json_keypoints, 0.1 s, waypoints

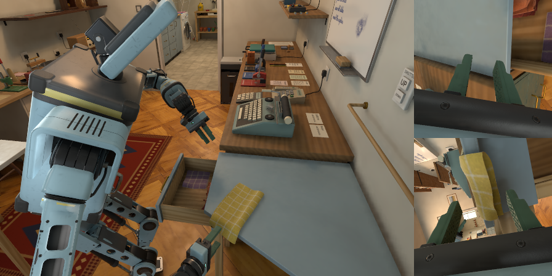R 388 -245 734, 66 74 -14, -9 -11 -99, 63. L 429 171 858, 52 -43 -74, -57 47 -67, 30. Base. Camera 312 -733 1459, 10 83 -55, 99 -14 -4
{"right": {"points": [308.6, -334.0, 750.1, 391.1, -240.7, 774.6, 384.0, -249.5, 692.9]}, "left": {"points": [367.6, 222.8, 947.0, 415.0, 182.9, 841.2, 443.9, 159.2, 875.1]}, "base": [0.0, 0.0, 0.000]}

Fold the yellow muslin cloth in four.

{"right": {"points": [311.4, -326.6, 742.3, 394.0, -234.7, 772.3, 388.9, -241.5, 688.3]}, "left": {"points": [367.7, 222.3, 946.5, 415.1, 182.4, 840.7, 444.0, 158.7, 874.7]}, "base": [-0.6, 0.1, 0.000]}
